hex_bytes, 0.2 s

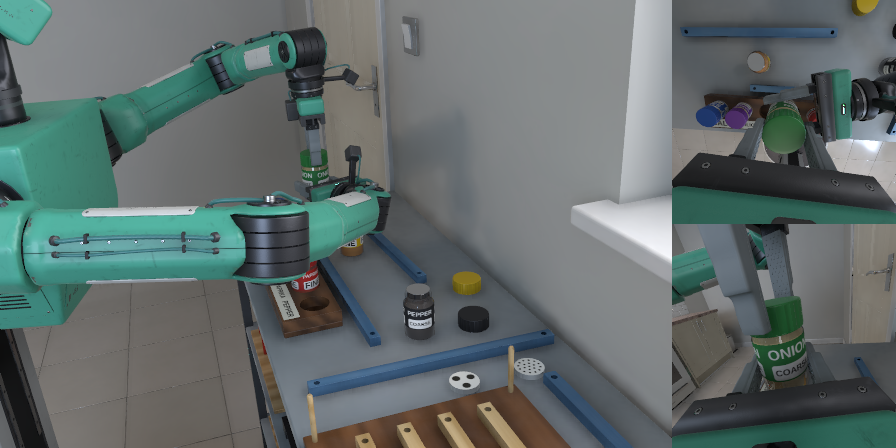R -86 439 1290, -52 1 86, 86 1 52, 52. L -76 375 1277, 1 100 1, 15 1 -99, 52. Base. Camera 639, -3 38 92, 100 9 0

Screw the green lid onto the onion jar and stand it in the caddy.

8008008008008008009678077FF80080A7F18229CC800800800
